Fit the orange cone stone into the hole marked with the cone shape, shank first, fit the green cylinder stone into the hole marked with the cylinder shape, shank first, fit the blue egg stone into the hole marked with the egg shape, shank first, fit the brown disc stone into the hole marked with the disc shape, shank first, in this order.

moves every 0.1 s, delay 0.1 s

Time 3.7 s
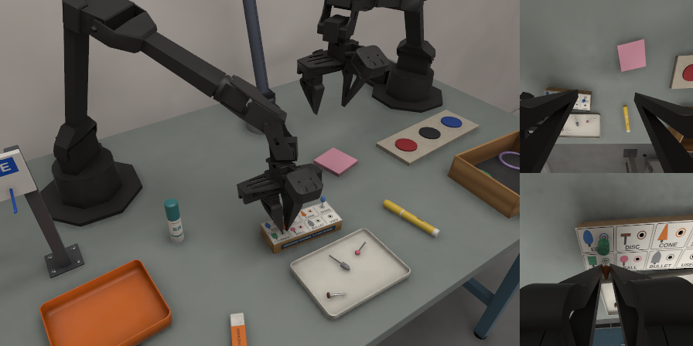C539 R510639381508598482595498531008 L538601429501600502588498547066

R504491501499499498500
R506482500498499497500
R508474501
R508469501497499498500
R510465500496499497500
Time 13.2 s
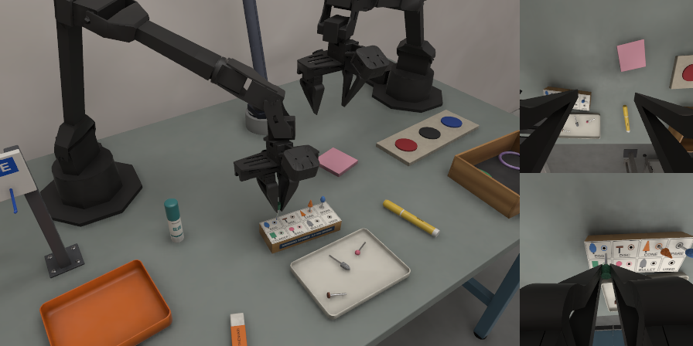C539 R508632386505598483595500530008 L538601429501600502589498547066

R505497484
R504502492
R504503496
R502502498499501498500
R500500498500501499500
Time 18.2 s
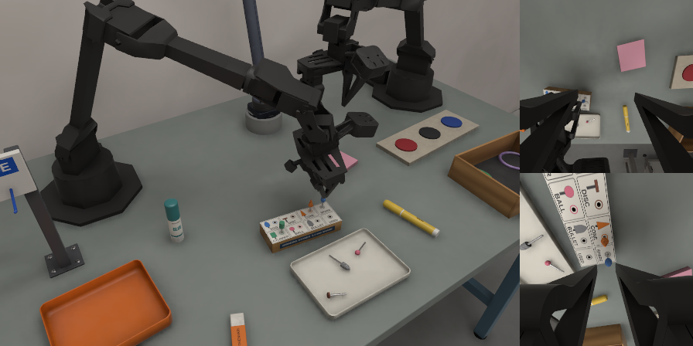C539 R532631401523596517473489596021 L538601429501600502589498546066

R508496505500494495500
R507496502500497496500
hold
hold
hold
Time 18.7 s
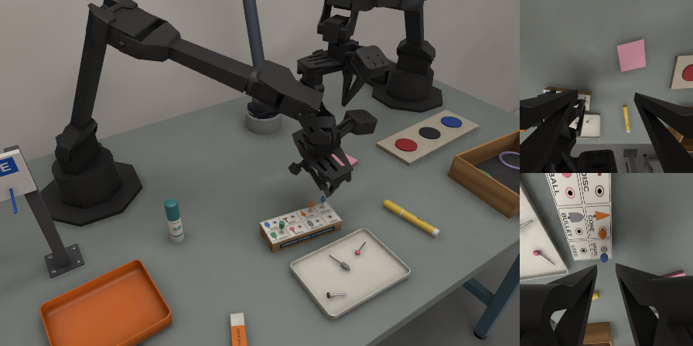C539 R533632402524595519468490594021 L538601429501600502589498546066

hold
R502487496499501497500
R501483493498502495500
R501484492
R501488491
R501498493
R501508496499501498500
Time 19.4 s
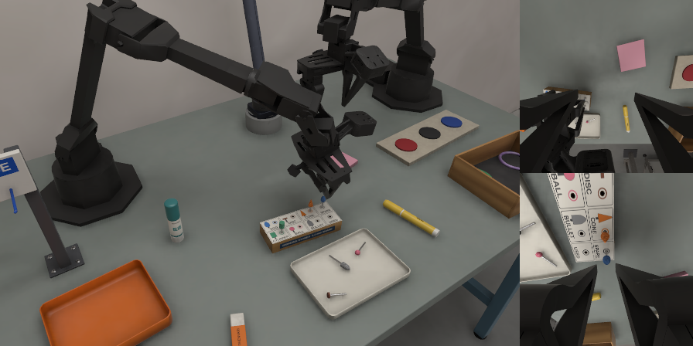C539 R533633400526595517469491595021 L538601429501600502589498546066

R501510497500501499500
R502509498
hold
hold
R501496498
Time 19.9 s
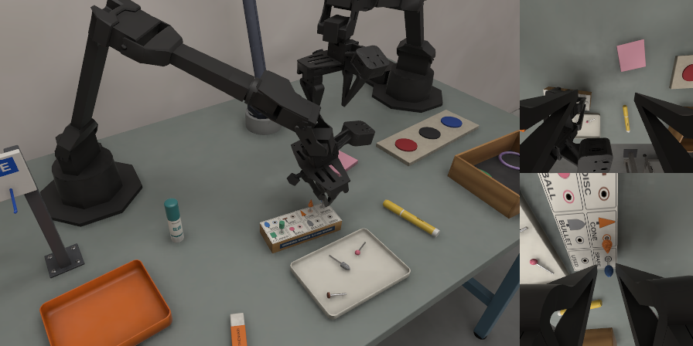C539 R533637400525595517470491595021 L538601429501600502589498546066

R501495498500500498478
hold
hold
R502494497
hold
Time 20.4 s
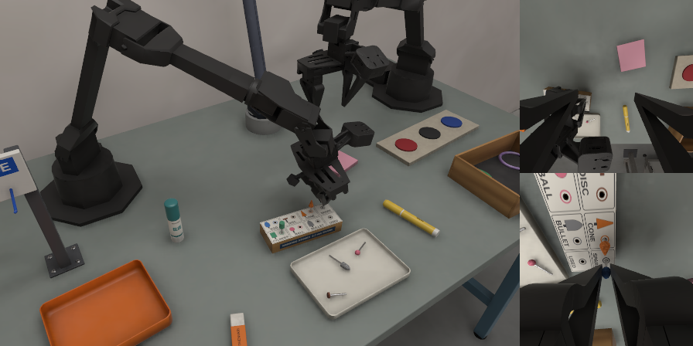C539 R533637400525595518470491595008 L538601429501600502589498546066

hold
R502492497
R502484497499500497500
R501475496500500495500
R501468496500500494500
R502463495501500493500
R502464496501500493500
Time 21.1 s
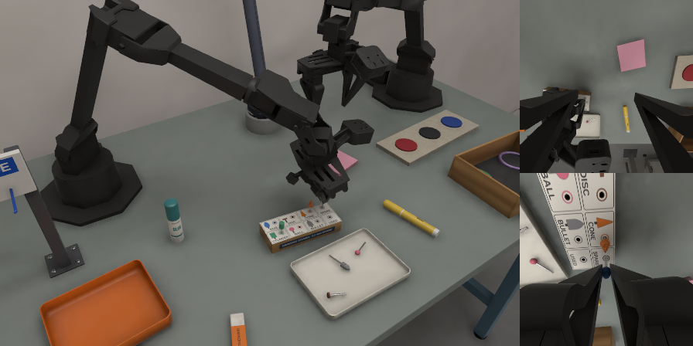C539 R532634400527595519469490595008 L538601429501600502589498546066

R502470496
R503474497500501494500
hold
hold
hold
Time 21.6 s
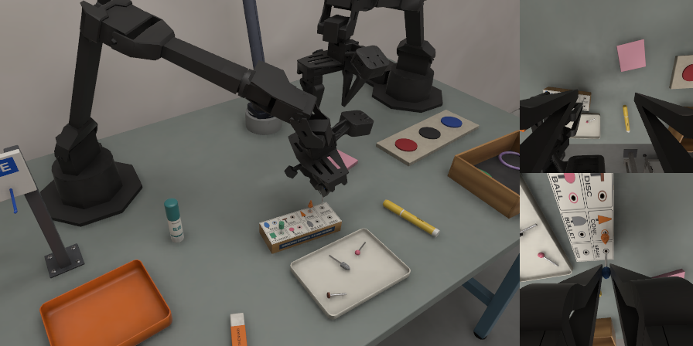C539 R532631400529594520469489594008 L538601429501600502589498546066

R497476495
R490469492498500496500
R476461486
R464457481497500496500
R455463477
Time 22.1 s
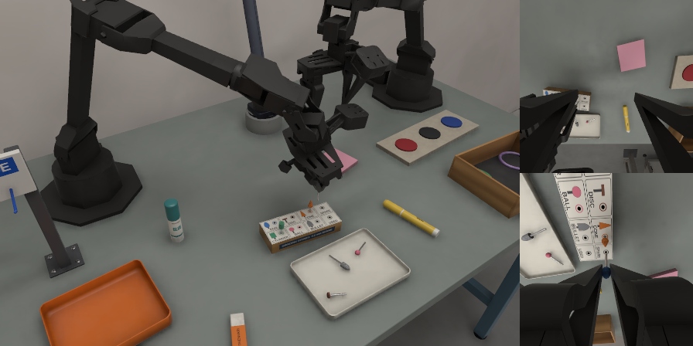C539 R526625398529594519468490594008 L538601429501600502589498546066

R452473476497501496500
R456490479497501496500
R463505483
R476518489498502498500
R488524494499502499500
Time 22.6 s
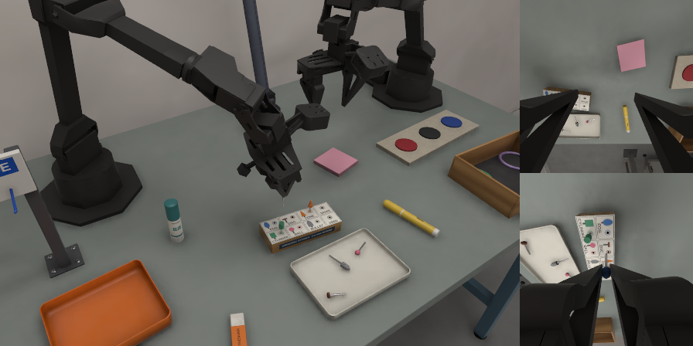C539 R510625390530594517469493595008 L538601429501600502589498546066

R497520497
R500515498500501499500
R501509498
hold
R501499498
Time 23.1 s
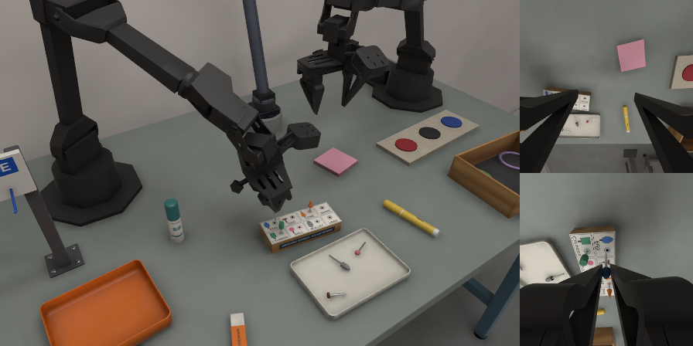C539 R509632390530594516470493595008 L538601429501600502589498546066

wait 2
R500498499500500499500
R500499500500500500500
R500501500
R500501500
R500500500501502500500
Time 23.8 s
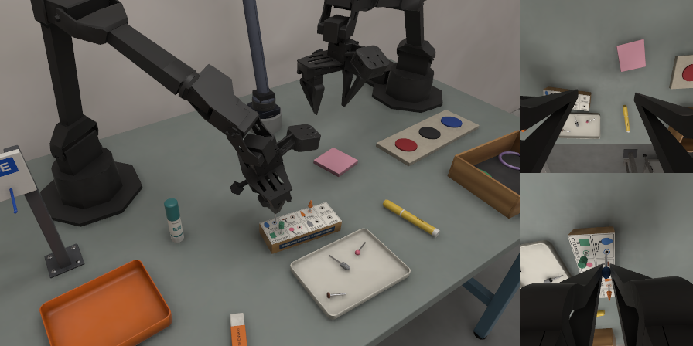C539 R509633390529594517470492595008 L538601429501600502589498546066

R501500499501504500500
R501500499501505500500
R501500499501505500500
hold
hold
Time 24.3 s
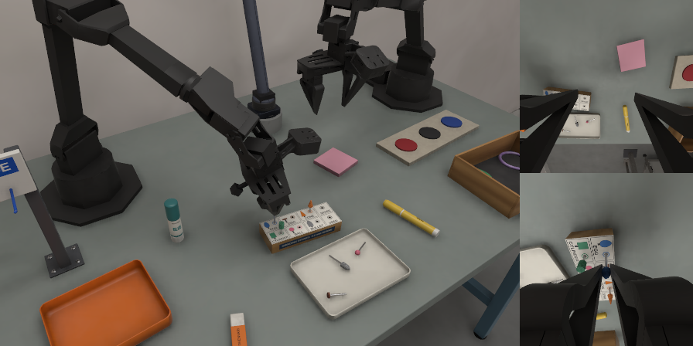C539 R508634390529594517474491596008 L538601429501600502589498546066

R502500500
R502501501499500499500
R502504501
R502505501
R502505501
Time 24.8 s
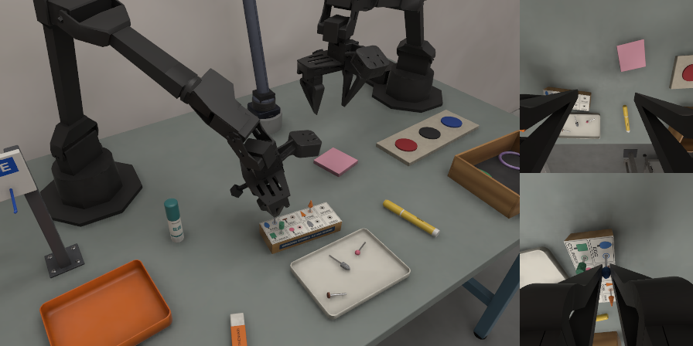C539 R508635390529594516475491596008 L538601429501600502589498546066

R502504501499500499513
hold
hold
hold
hold
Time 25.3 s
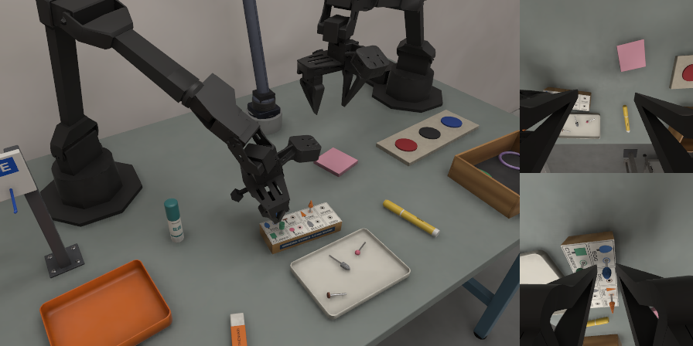C539 R509637389529594516476491597021 L538601429501600502589498546066

hold
hold
R505484499499500498500
R506472497498500496500
R507464496498500495500
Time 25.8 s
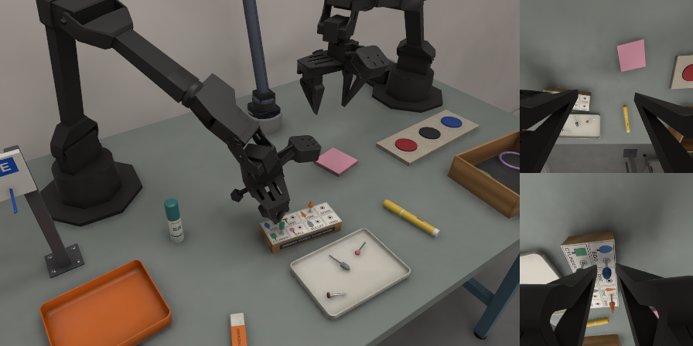C539 R508637390528595516476491597021 L538601429501600502589498546066

R509460492498501493500
R512471484500502492500
R517484473502504491500
R525491456503506486500
R532496441504508483500
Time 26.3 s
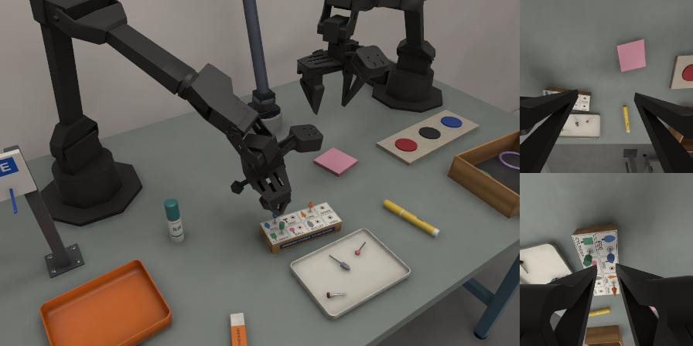C539 R511631386533593517476491597021 L538601429501600502589498546066

R539496430504510480500
R542495425503512478500
R543496427502513478500
R540497433500513479500
R534499445499511483500
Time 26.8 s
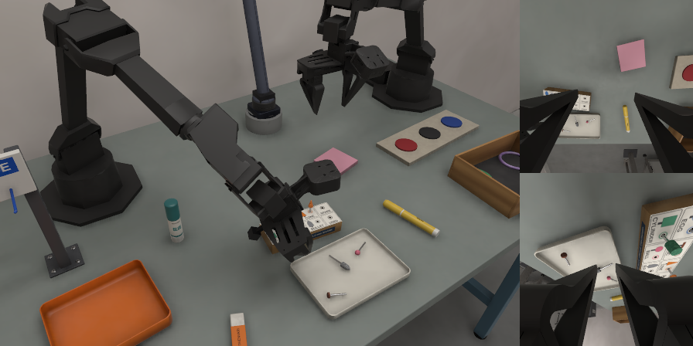C539 R524633361556581516486490598021 L538601429501600502589498546066

R525501459499508487500
R515503475
R508503487499503495500
R505499493
hold
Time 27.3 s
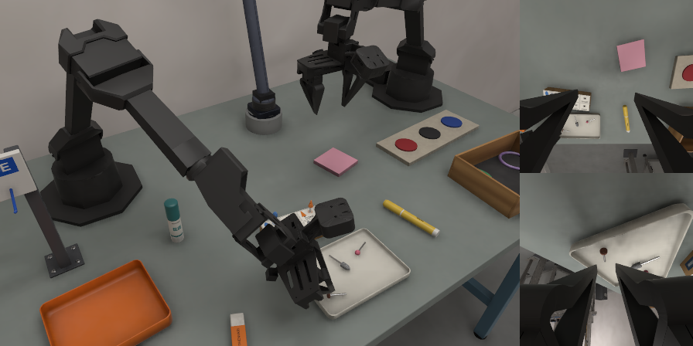C539 R530638350566574512493490599021 L538601429501600502589498546066

hold
hold
R503494498
R505497499
R505502499
R505505499
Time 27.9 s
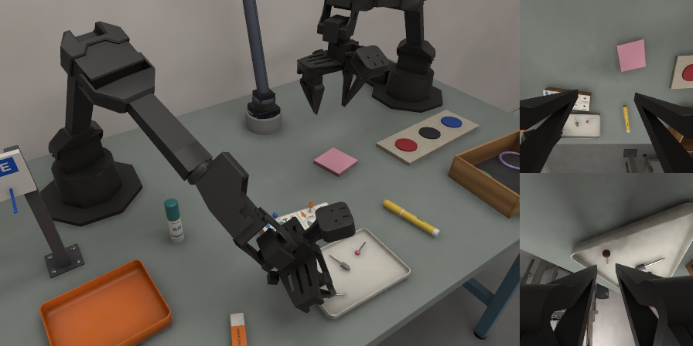C539 R531640349567574511494491599021 L538601429501600502589498546066

R505505500
R504503501
R504500501
hold
hold
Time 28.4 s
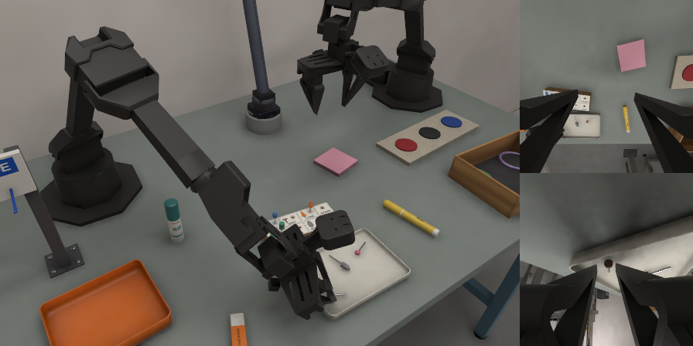C539 R531643349567574511494491599021 L538601429501600502589498546066

hold
R504489500499499498500
R504485499498499498500
hold
R504484499
hold
R505484499499500497500
hold
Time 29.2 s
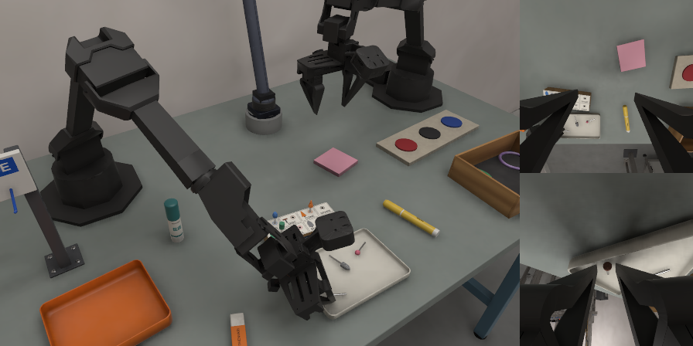C539 R531644349566574511494491599021 L538601429501600502589498546066

hold
R505484498498500497478
hold
hold
hold
hold
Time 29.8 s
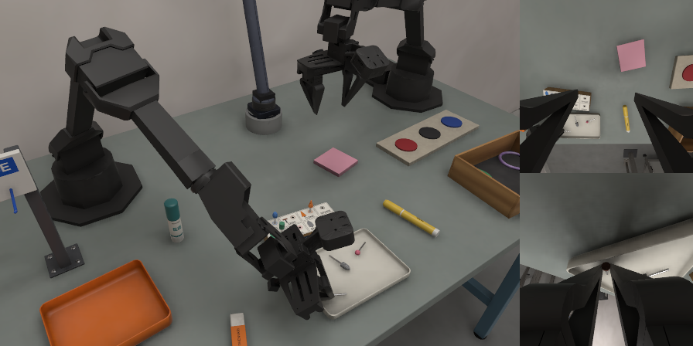C539 R531643349566574512494490599008 L538601429501600502589498546066

hold
R507472497497500496500
R508461497496499496500
R508452501495497497500
R509446506493492499500
R507452515490484504500
R503462525486475510500
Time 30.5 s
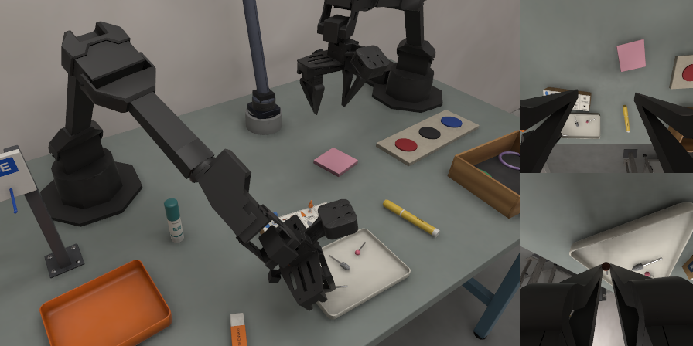C539 R531637350564576513490491599008 L538601429501600502589498546066

R497469536480464516500
R492473544475457521500
R489475549470453524500
R487476550466452525500
R483479549462453525500
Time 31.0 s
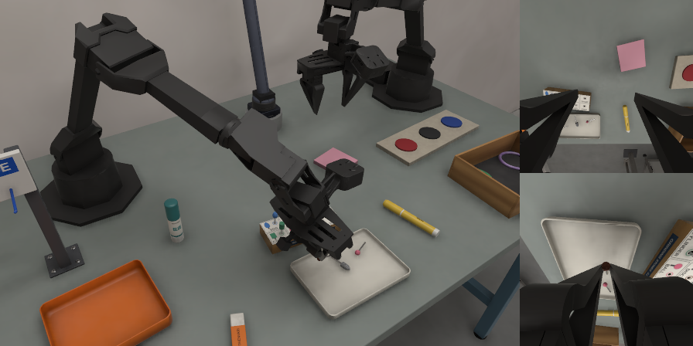C539 R526635366530594516443504582008 L538601429501600502589498546066

R480480547460454524500
R478481543457457521500
R477481539456459518500
R482480533456463512500
R486479528459467508500
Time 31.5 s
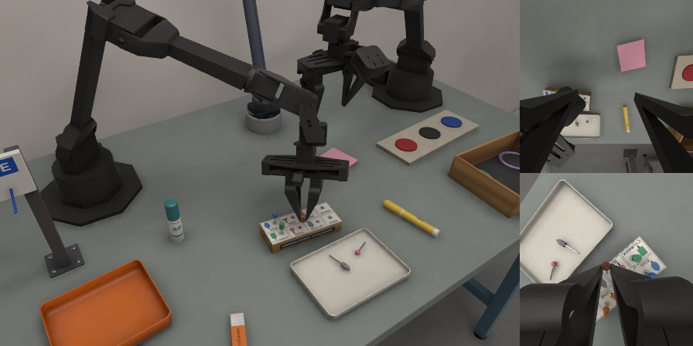C539 R517633386497594466403506524008 L538601429501600502589498546066

R492480521467474503500
R495483514475481501500
R498492507484488500500
R499502502491494500500
R501505500
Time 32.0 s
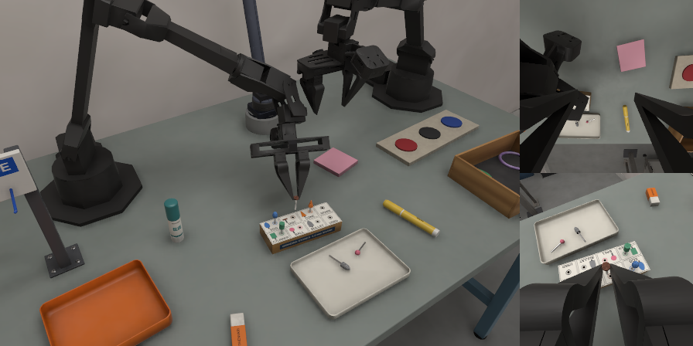C539 R514632392504578438400503498008 L538601429501600502589498546066

R501507499
R501504500
hold
hold
hold
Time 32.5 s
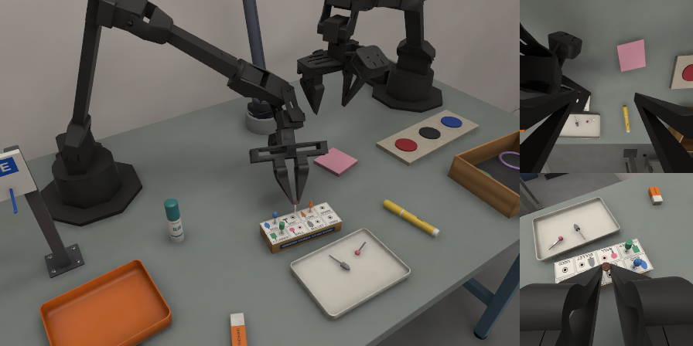C539 R513635392504577437400503496008 L538601429501600502589498546066

R501493499499498498500
R501491498499496498500
R501491498
R501491498499495498500
R501495497499495499500
R501499497499494501500
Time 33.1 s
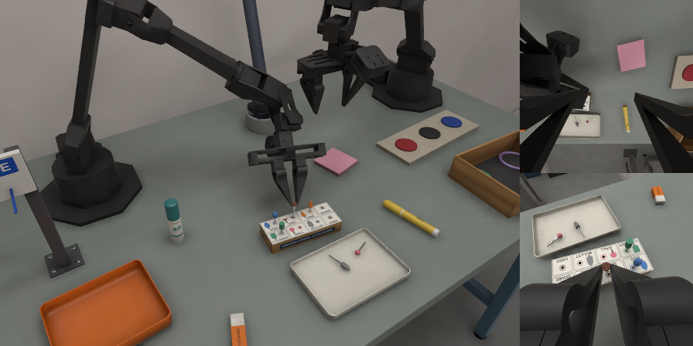C539 R513637392506577437400501492008 L538601429501600502589498546066

R501499498499494502500
R501499498499495502500
hold
hold
R500499500500499500500
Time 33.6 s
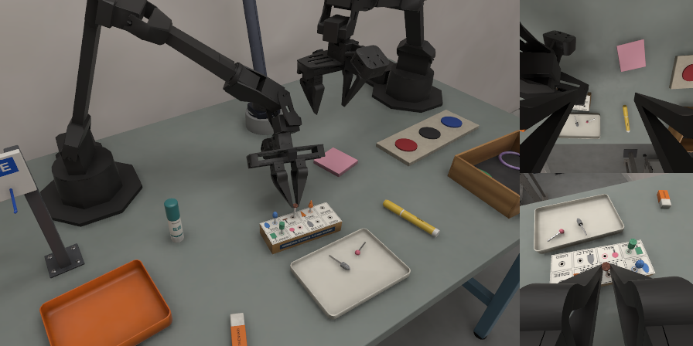C539 R513637392508576436401499486008 L538601429501600502589498546066

hold
R500497500
R501491500500500499500
R502485500500500497500
R502484499
R502484499
R501490499500499497500
R500497499500500499500
R500499499500501499500
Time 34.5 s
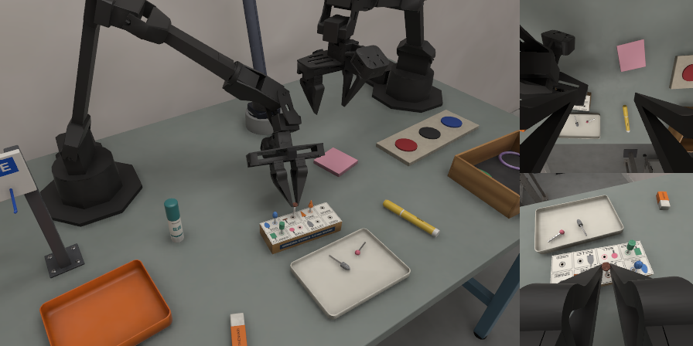C539 R513637392508577436401499486008 L538601429501600502589498546066

R500499499500502498500
R500499499500504497500
R500498499500504497500
hold
hold
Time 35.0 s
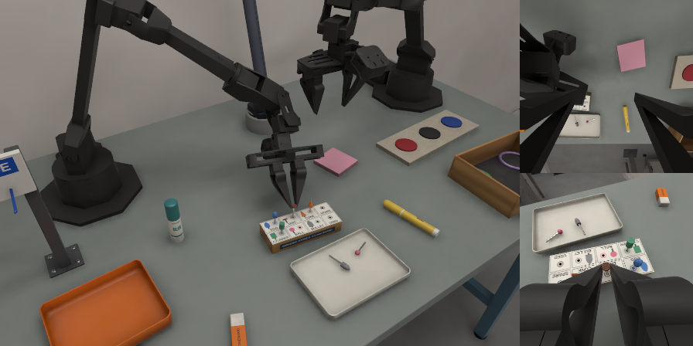C539 R512637392507577436401500489008 L538601429501600502589498546066

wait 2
R502493499499498498500
R503492498499495497500
R503493499499492497500
R503494499499490497500
R503494500499490497500
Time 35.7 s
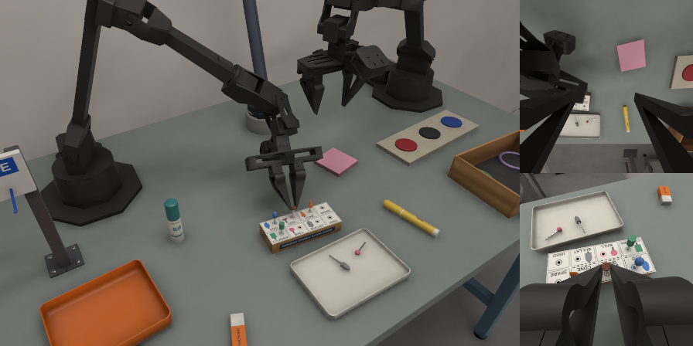C539 R512639392509576436401500486008 L538601429501600502589498546066

R502495501499492497500
hold
hold
R502494502500498498500
hold
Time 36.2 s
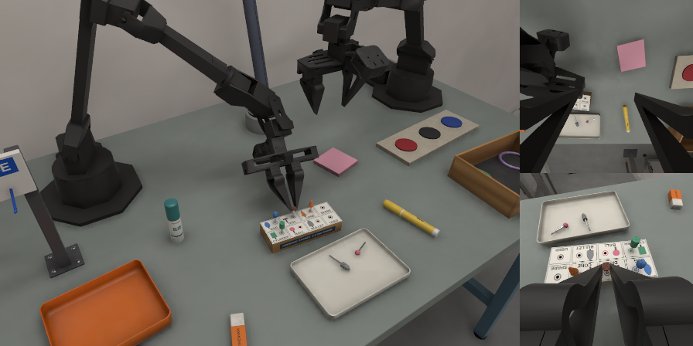C539 R513639391516575436403501477008 L538601429501600502589498546066

hold
R502494500501498497500
R502494499501496497500
R502497498501493497500
R501500498501492497500
R501500499501492497500
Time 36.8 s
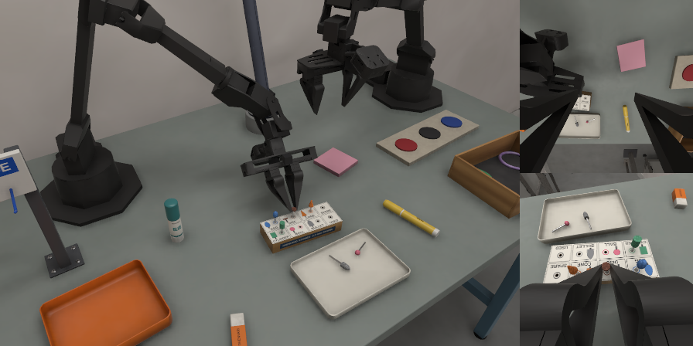C539 R513640391519576438404502472008 L538601429501600502589498546066

R501498499501494497500
R501498500501496498500
hold
hold
R500499500501499499513
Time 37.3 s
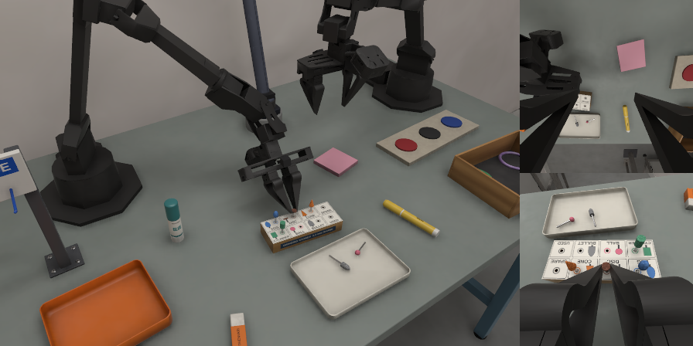C539 R513641391524576439406503466008 L538601429501600502589498546066

hold
hold
hold
R502490498
R504480498500500498500
